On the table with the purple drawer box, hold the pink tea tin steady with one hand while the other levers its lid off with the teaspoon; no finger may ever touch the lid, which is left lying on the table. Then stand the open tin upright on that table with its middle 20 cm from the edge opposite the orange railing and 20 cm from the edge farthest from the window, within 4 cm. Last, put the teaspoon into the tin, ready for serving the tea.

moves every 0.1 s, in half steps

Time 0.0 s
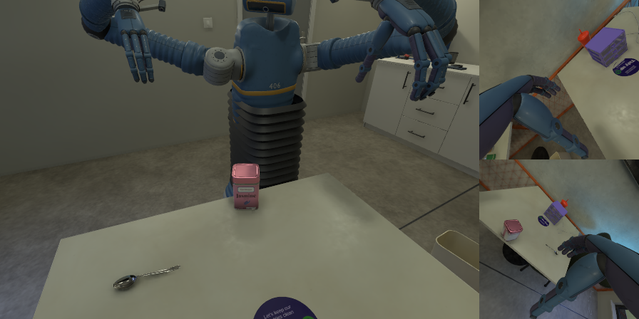C531 R439532426500600500535500406116t515473639i523611642m506611642r489611637e358503544 L576532376500600500465500594116t515527639i523389642m506389642r489389637e660516473

R502496504 L502496504
L502498504
R502498501
Re497494495 L502498501e494498498
Re495486496 Le496492499
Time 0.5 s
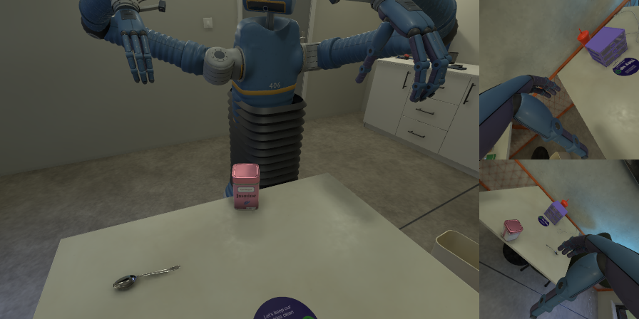C531 R439532426500600500535500406116t515473639i523611642m506611642r489611637e357502544 L576533375500600500465500594116t515527639i523389642m506389642r489389637e661516473

Re495482496 Le497488500
R502500504e494482495 Le497492500
Re494478495 Le497488500
Re493474496 L502500501e496484502
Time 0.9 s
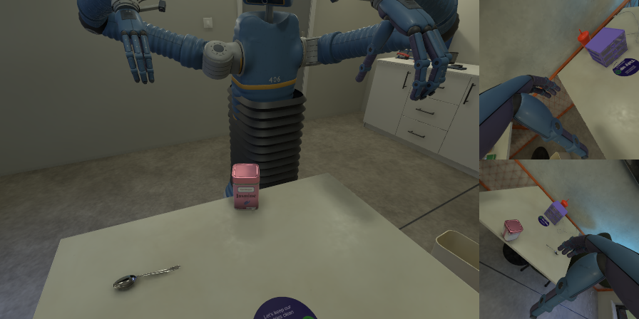C531 R439532426500600500535500406116t515473639i523611642m506611642r489611637e356498544 L576532376500600500465500594116t515527639i523389642m506389642r489389637e661512474

Re493470496 Le496484502
Re493468496 Le496482502
Re494466495 Le497480503
Re494466495 Le496480502
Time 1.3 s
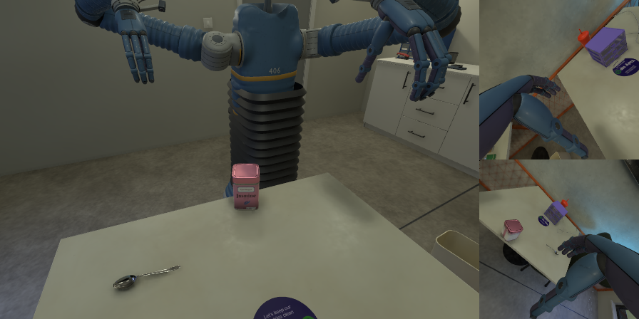C531 R439532426500600500535500406116t515473639i523611642m506611642r489611637e355491544 L576533376500600500465500594116t515527639i523389642m506389642r489389637e661507475

Re494466495 Le496480502
Re494466495 Le496480502
Re494466495 L502498504e496482502
Re495466493 Le496482502
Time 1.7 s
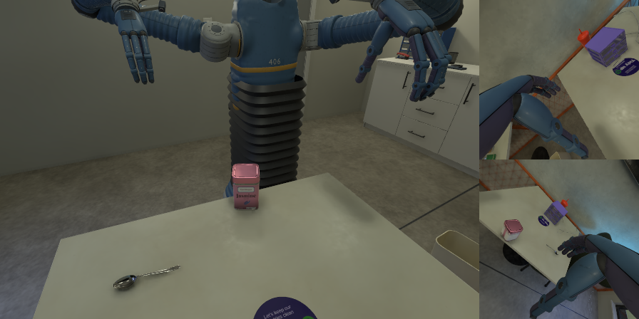C531 R439532426500600500535500406116t515473639i523611642m506611642r489611637e354483544 L575533376500600500465500594116t515527639i523389642m506389642r489389637e662502476

R502496504e495466493 Le494482500
Re495466493 Le494480500
Re495464493 L503496503e494480500
R500496503e497464492 Le494478500
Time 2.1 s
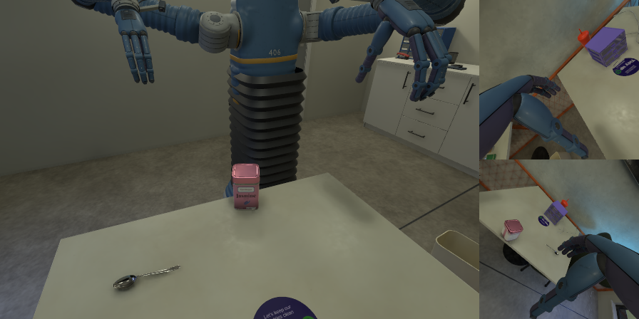C531 R439532426500600500535500406116t515473639i523611642m506611642r489611637e353475543 L576532376500600500465500594116t515527639i523389642m506389642r489389637e662498477

Re495466490 L500496503e494478500
Re496470489 Le496482499
R503496503e498474490 Le494486498
Re499482492 Le494492498
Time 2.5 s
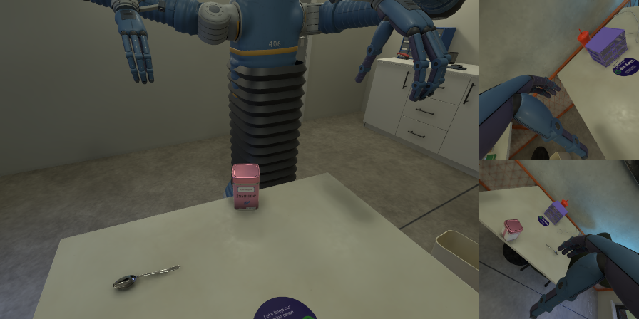C531 R439532426500600500535500406116t515473639i523611642m506611642r489611637e353468542 L575533376500600500465500594116t515527639i523389642m506389642r489389637e662493478

Re498488493 L503494503e494492498
R500492503 Le495494496
hold
hold
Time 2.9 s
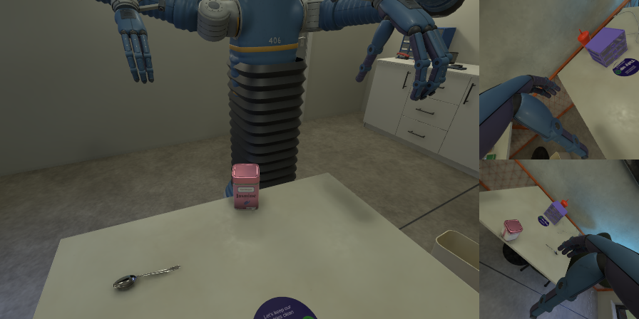C531 R439532426500600500535500406116t515473639i523611642m506611642r489611637e352465542 L576532376500600500465500594116t515527639i523389642m506389642r489389637e663491478

R502496504
hold
hold
hold
R505500491499494502500t500502501i500497500m500497500r500497500 L498500506499500504500t500499500r500502500
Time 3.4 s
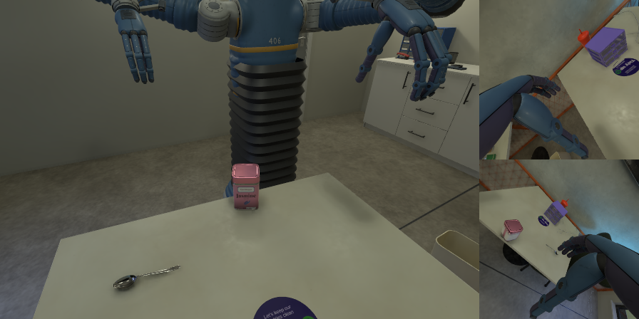C531 R439532426500600500535500406116t515473639i523611642m506611642r489611637e353465542 L575532376500600500465500594116t515527639i523389642m506389642r489389637e663492478

R507506477499488502500t500506502i500494500m500494500r500494500 L495506509498502509500t500492503i500505501m500503500
R512514455500478503500t500509502i500491500m500491500r500491500 L492514512497502513500t500499500i500501500m500501500r500501500
R518520439500468503500t500510502i500490500m500490500r500490500 L487520515496504517500i500502500m500502500r500501500
R522530416500458503500t500509501i500489500m500489500r500489500 L483528517495504524500t500503499i500499499
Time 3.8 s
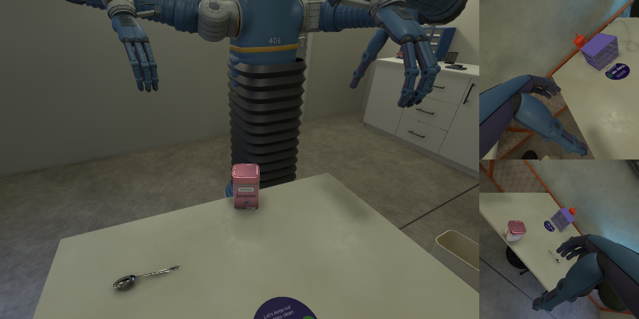C531 R442537414498600500553501415101t515484641i523600642m506600642r490601637e352472530 L572537378489599498467498594116t515524639i523392642m506391642r489390637e666497480

R525536400499450504500t500507503i500489500m500489500r500489500 L479536521494506529500
R528540392499444504500t500510500i500489500m500489500r500489500 L476540524492506533500e529568522
R529540387499442504500i500489500m500489500r500489500e527616359 L476542527493506536500e529572525
R530540386498442506500i500489500m500489500r500489500 L476542527493506536500e529572528
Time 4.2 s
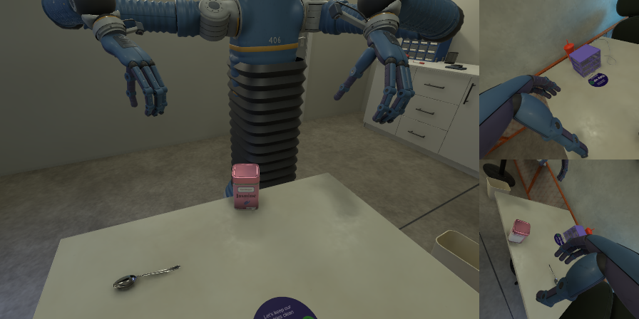C531 R447546390496600499582503443076t515494642i523585642m506586642r490586637e354492503 L566546382465594494472496596116t515525639i523391642m506391642r489391637e673511485

R532544387498440506500t500505500i500489500m500489500r500489500 L476546527493506536500e523582528
R530540386498440506500t500507499i500489500m500489500r500489500 L473540525493508536500
R529540385498442506500t500509499i500489500m500489500r500489500 L475544526493508536500
R529544387499442507500t500507501i500489500m500489500r500489500 L471548528494506534500
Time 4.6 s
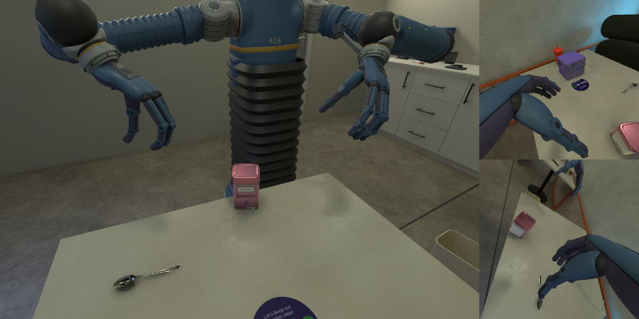C531 R453557365493600496599506484056t515500643i523571642m506572642r490572637e369516474 L558556387442581492478494597116t515525639i523391642m506391642r489391637e678528493

R528544389498440509500t500507501i500495500m500494500r500494500 L472550526494506534500
R523542401496440507500t500509501i500495500m500495500r500495500 L469550526491506535500
R517542414496440507500t500511501i500496500m500496500r500496500 L469554529491506535500e497588537
R507544434498440509500t500512501r500497500 L467552529493506536500e493586536
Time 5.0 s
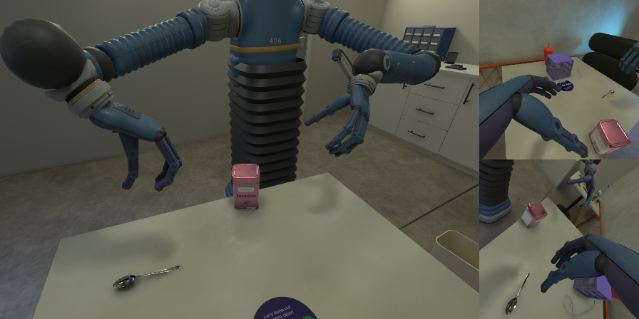C531 R458567344492599492595510529038t515511644i523564642m506565642r490565637e391530451 L551567392424564491484495599116t515525639i523391642m506391642r489391637e680547501

R499546452498438509500t500504500i500497499 L468552528493506536500e487588536
R489548470498436509500t500519501i499489496m500494498 L465556528493506536500
R483550486498436509500t500501500i500501500m500499500e555502461 L466556527492506533500
R480550493498436509500t500501500i500502501 L468556525494506532500
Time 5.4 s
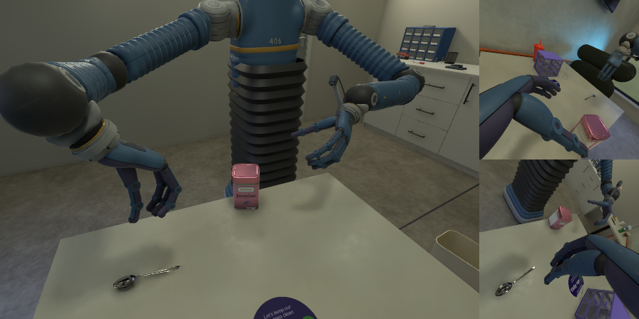C531 R456579337493599488571514569023t515522645i523559641m506561641r490565637e406533440 L543578397410543492490497599116t515525639i523391642m506391642r489391637e677565509

R479550497499436507500t500495499i501506502m500503501 L472554520495506527500
R481550497499434507500 L474556515496504523500
R481550497499434507500e534494479 L478556510496502517500
R481552497499436507500e527484481 L479556509497502513500
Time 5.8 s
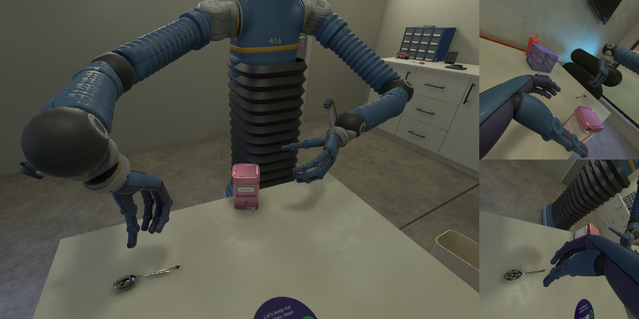C531 R452591336496599484530516594028t515520644i523563642m506563642r490565637e412533436 L537590400404528494493499600116t515525639i523391642m506391642r489391637e672576514

R479548497498440509500e523494486 L483552504498502509500
R483550498499444507500e525504487 L482552503499500507500
R490550499499450504500 L483552501499500504500
R494544500499460504500 L487548502499500504500
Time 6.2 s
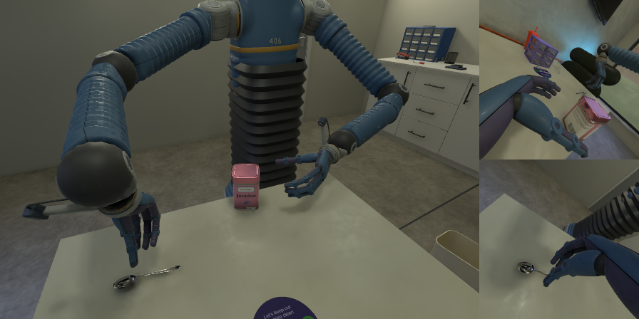C531 R449602335499598483491517598028t515520644i523563642m506563642r490565637e415532434 L533602400403524494494500600116t515525639i523391642m506391642r489391637e669580514

R496536502499468504500 L492538501499500504500
R499526502500478503500 L490532502499502504500
R500518503499488502500 L493518502
R500510503499494502500 L497510503
